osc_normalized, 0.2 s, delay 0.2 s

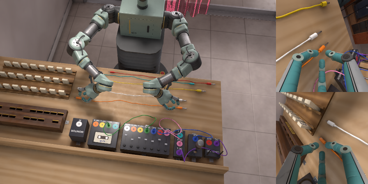R 557 -302 51, -2 -68 -73, 2 73 -68, 21, tips 0 -18 146, 17 9 147, -16 9 147. L 540 272 49, -2 69 -72, -2 72 69, 23, tips 0 20 147, 17 -10 146, -17 -10 146. Base. Camera 1314 124 1511, -49 -5 -87, -13 99 1

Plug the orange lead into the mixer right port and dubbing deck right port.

[-0.005, -0.016, -0.052, 0.000, 0.000, 0.000, 0.71, 0.000, 0.000, 0.000, 0.000, 0.000, 0.000, 0.000, 0.000, 0.000, 0.002, 0.021, -0.049, 0.007, 0.006, 0.002, 0.68, 0.000, 0.000, 0.000, 0.000, 0.000, 0.000, 0.000, 0.000, 0.000, 0.000, 0.000, 0.000]
